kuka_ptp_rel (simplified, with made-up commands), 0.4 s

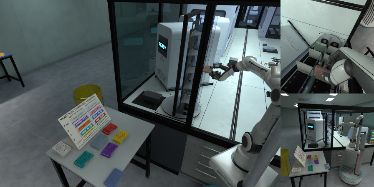R joints 32 -13 109 -118 -60 -49, 630 -159 531, 97 23 -1, -1 0 -100, 10, tips 21 51 176, 33 83 177, 9 83 177, -14 61 80, -31 59 73. Torso joints 584. Base. Camera -278 897 1094, 77 -35 -53, -42 -91 -1

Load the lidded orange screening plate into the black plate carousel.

PTP_REL {A1 -3.67, A2 2.48, A3 -2.18, A4 -3.34, A5 2.47, A6 2.50}
GRIP(0.0)
